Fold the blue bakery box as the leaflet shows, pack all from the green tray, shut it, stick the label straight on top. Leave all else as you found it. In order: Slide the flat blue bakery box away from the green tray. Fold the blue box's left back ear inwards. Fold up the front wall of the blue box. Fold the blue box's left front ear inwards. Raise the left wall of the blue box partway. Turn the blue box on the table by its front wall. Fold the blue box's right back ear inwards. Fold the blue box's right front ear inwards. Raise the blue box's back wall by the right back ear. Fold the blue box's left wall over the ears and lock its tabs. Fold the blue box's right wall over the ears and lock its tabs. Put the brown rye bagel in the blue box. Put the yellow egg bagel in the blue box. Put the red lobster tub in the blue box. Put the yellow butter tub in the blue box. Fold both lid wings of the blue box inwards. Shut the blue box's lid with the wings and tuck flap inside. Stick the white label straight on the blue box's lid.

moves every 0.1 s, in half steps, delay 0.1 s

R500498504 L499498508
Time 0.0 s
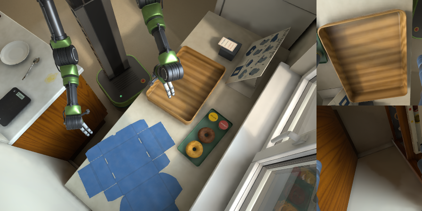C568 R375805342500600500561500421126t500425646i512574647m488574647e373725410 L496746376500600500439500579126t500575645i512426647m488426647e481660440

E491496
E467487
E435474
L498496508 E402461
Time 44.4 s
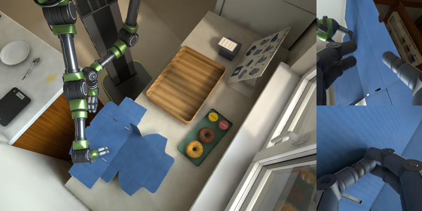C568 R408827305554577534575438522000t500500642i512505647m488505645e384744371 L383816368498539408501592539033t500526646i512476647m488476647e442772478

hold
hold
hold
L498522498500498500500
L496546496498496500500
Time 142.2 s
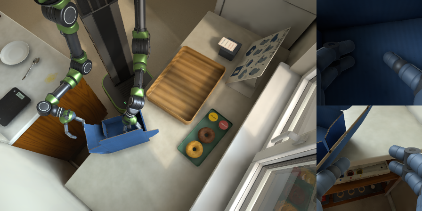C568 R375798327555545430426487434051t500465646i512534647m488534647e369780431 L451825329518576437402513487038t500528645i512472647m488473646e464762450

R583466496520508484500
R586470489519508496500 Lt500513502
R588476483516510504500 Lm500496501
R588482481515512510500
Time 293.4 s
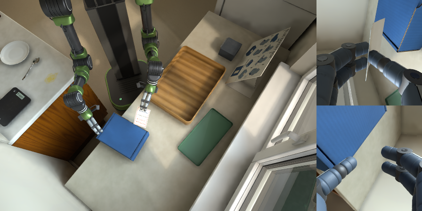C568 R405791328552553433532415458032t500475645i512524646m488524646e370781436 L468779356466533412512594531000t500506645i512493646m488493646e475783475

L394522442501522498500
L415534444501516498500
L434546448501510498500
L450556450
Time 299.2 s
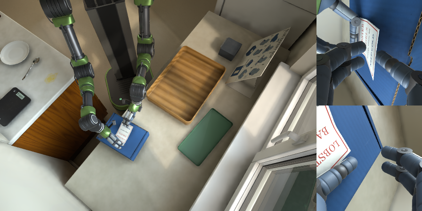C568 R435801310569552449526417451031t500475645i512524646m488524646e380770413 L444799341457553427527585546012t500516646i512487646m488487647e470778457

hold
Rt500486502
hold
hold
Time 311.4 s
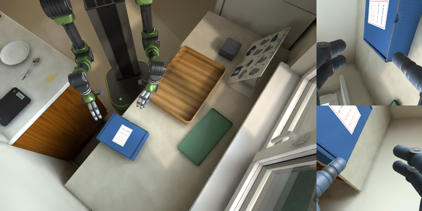C568 R406778345540546420520411459062t500460645i512539646m488539646e370785452 L467782363454540421520591535061t500540646i512461646m488461647e476784476

hold
hold
hold
hold
hold
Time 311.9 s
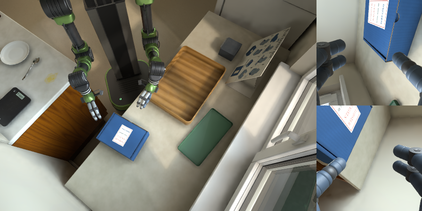C568 R406778345539546420520411459063t500460645i512539646m488539646e369785452 L467782362454541421520591535062t500540646i512461646m488461647e476784476

L498498503
hold
hold
hold
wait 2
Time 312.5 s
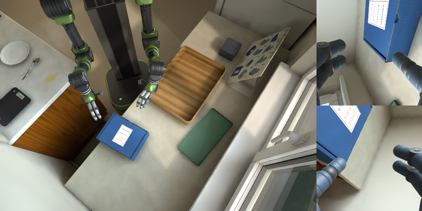C568 R406778345539546420520411459063t500460645i512539646m488539646e369785452 L467782363454541421520591535062t500540646i512461646m488461647e476784476

hold
hold
hold
hold
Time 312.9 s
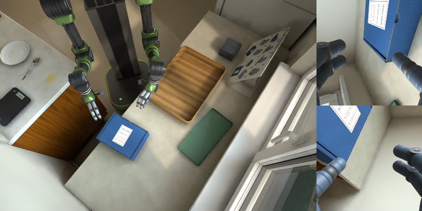C568 R406778345539546420520411459063t500460645i512539646m488539646e369785452 L467782363454541421520591535062t500540646i512461646m488461647e476784476

hold
hold
hold
hold
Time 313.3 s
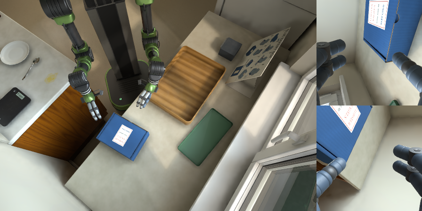C568 R406778345539546420520411459063t500460645i512539646m488539646e369785452 L467782363454541421520591535062t500540646i512461646m488461647e476784476

done
